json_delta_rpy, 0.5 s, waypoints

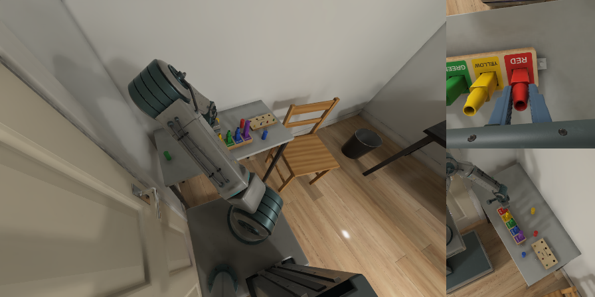R 509 28 105, 1 0 -100, -3 100 0, 21. Base. Head -19 55. Camera -9 127 774, 54 -18 -82, -32 -95 0

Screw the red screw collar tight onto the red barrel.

{"arm": {"position": {"x": 0.0, "y": -0.9, "z": -1.1}, "rotation": {"roll": -0.3, "pitch": 0.0, "yaw": -1.8}, "grip": 0.38}}
